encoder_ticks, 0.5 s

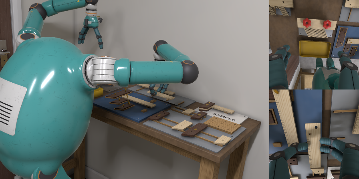R joints 91 66 -58 105 89 -95 61, 498 -207 47, 2 0 -100, 100 -2 2, 27, tips 0 -23 130, 12 21 131, -12 21 131. L joints 122 74 -66 106 -65 106 -25, 439 198 237, 0 0 -100, 0 -100 0, 126, tips 0 75 145, 12 -74 147, -12 -74 147. Torso joints 419. Base. Camera -854 -1062 640, 76 56 -34, 61 -79 5
3086,2801,1389,3247,3065,964,2737,27,0,-23,130,12,21,131,-12,21,131,3436,2889,1300,3258,1306,3250,1762,126,0,75,145,12,-74,147,-12,-74,147,419,0,0,2048

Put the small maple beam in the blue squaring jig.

3070,2836,1410,3511,3097,965,2967,13,0,-16,126,12,14,128,-12,14,128,3438,2889,1301,3258,1307,3252,1762,126,0,75,145,12,-74,147,-12,-74,147,418,0,0,2048
